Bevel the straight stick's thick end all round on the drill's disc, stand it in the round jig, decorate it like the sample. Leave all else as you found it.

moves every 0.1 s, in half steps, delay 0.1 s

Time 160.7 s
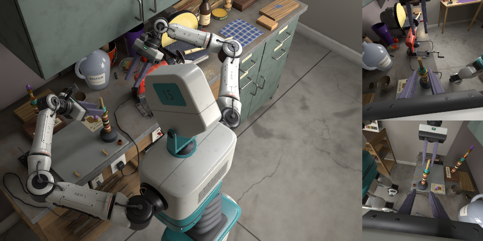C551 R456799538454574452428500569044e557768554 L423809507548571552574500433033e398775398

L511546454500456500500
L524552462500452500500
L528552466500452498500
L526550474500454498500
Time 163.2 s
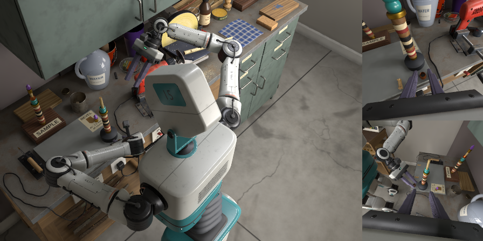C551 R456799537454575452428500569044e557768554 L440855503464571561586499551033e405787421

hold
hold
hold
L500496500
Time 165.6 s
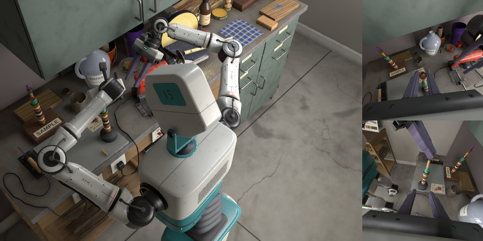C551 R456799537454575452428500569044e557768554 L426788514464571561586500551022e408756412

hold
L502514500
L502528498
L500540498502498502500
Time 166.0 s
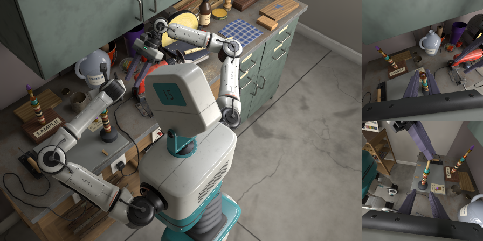C551 R456799537454574452428500569044e557768554 L426791514464571561586500551022e408757412

L500544500
L500548500500500500500
L500552500
L500542500e494514498
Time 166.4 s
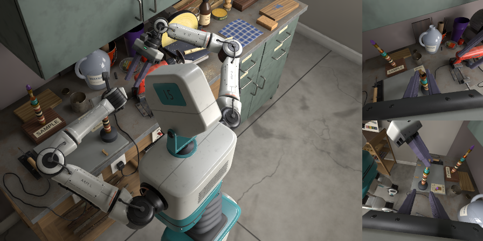C551 R456799537454574452428500569044e557768554 L426800514463571561586500552022e406761413

L500530500500500500512
L500514500
hold
hold
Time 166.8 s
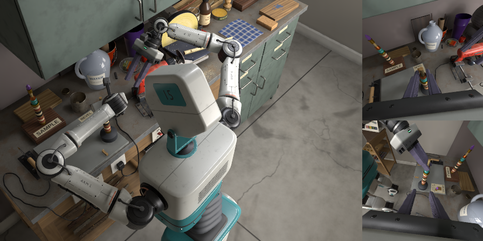C551 R456799537454574452428500569044e557768553 L426806514463570561586500552032e405763413

L502500496
L510496482
L518494464500502500494
L517496444500510500500
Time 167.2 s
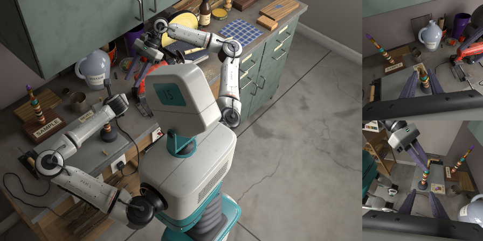C551 R456799537454574452428500569044e557768554 L427805511464570561586500551034e405763412

L505500434500518500500
L473510442500532500500
L444520455498544500500
L434528465498550498500
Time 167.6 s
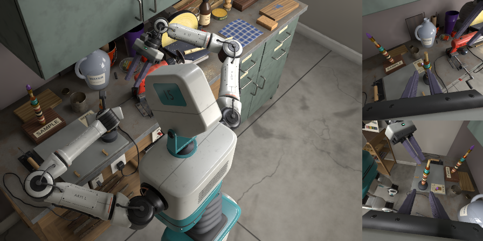C551 R456799537454574452428500569044e557768554 L423807497478570568595501530028e398770389

L438530475498552498500
L446538493500550500500e499542440
L456546514502550502500e498538480
L470556540500548502500
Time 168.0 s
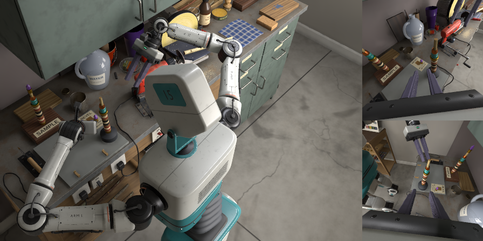C551 R456799537454574452428500569044e557768554 L412814495502571571600500497028e397779375

L483562564500544500500
L497566578500538502500
L503566582502534502500
L503564584502534502500
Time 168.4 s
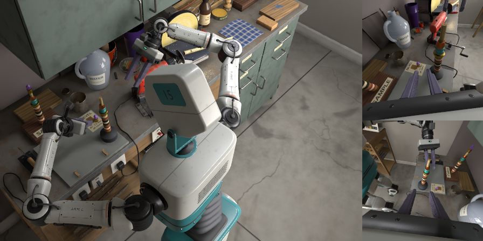C551 R456799537454575452428500569044e557768553 L409829511527571566593499463028e396791392

L503564584500534502500
L503560578500530502500
L503552570500526502500
L503540550502520504500
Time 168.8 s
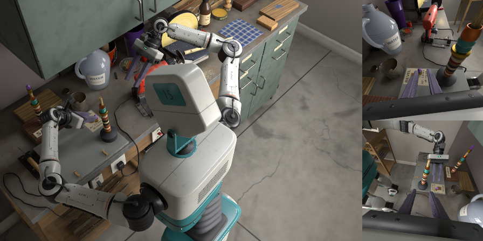C551 R456799537454575452428500569044e557768553 L410841526540570559583499444028e401797411

L504526532502514504500
L500514518500506502500
L500504510
L500500502500500502500
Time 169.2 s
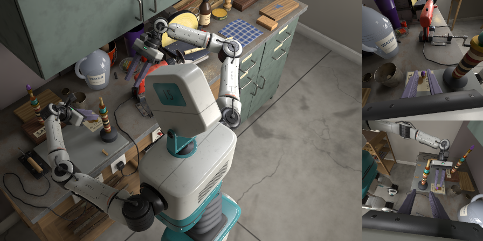C551 R456799537454575452428500569044e557768553 L410846533545570555578500437028e408799426

L500500500
hold
hold
L504518504
L508534508
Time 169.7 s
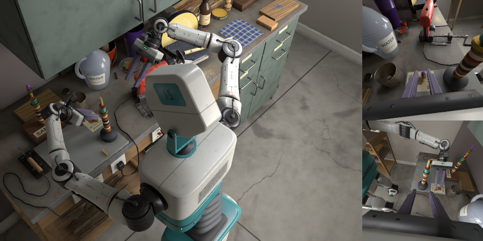C551 R456799537454574452428500569044e557768553 L410846533544571555578500437028e409799426

L510540510498502498500
L510536510498502500472
L506520506500500500500
L502506502
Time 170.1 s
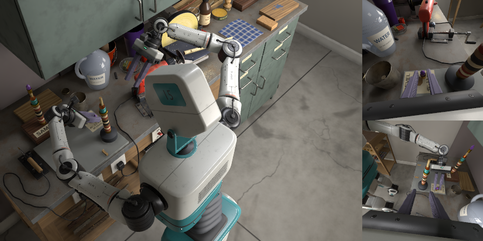C551 R456799537454575452428500569044e557768553 L412854535545571554577499436028e411802429

hold
hold
hold
L500498500
L500482500
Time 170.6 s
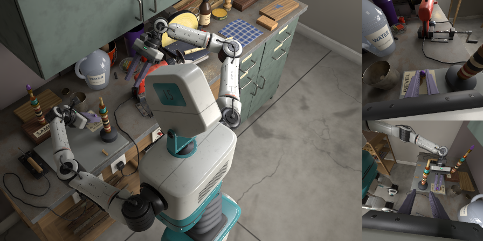C551 R456799537454574452428500569044e557768553 L412855535545571555577500437018e412803429

L502460498502500498500
L506436492506500494500
L510416486512500490500
L514398480516500486500
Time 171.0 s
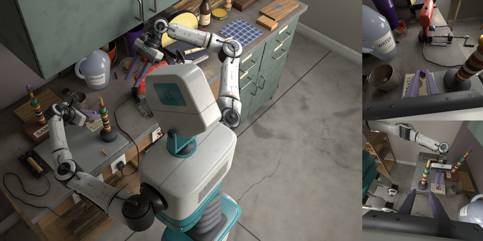C551 R456799537454574452428500569044e557768554 L413844534547568557578500437018e407800424

L518386474520500484500
L520382472522502482500
L518382472520502480500
L518380474520502480500
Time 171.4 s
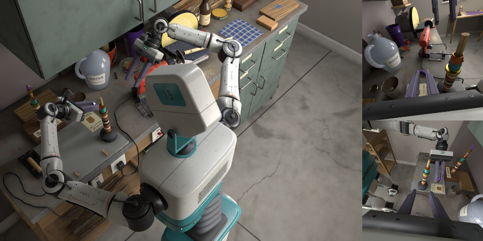C551 R456799537454574452428500569044e557768554 L417823529552555565578501437018e402798414

L518380472522502482500
L518384472520500482500
L518390470520500484500e488486464
L524414462516500486500e488492458
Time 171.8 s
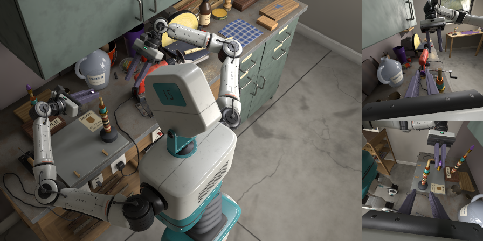C551 R456799537454574452428500569044e557768554 L421797523559537572578500437018e399796406

L527446454510502490500
L522476460506502494500
L516496470
L510504484
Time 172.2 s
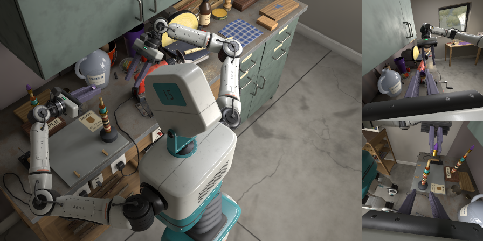C551 R456799537454574452428500569044e557768554 L426784515561526575578500437018e397796396

L504502492
hold
hold
hold
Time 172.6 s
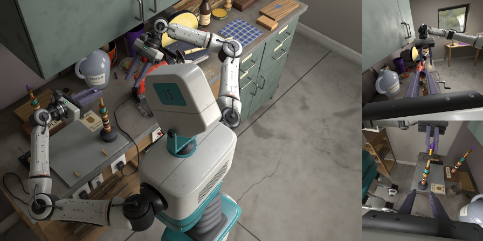C551 R456799537454574452428500569044e557768554 L427784512562526575577499436018e397797394

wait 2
L498512498500498502500
L498522496
L498524496
L498520498
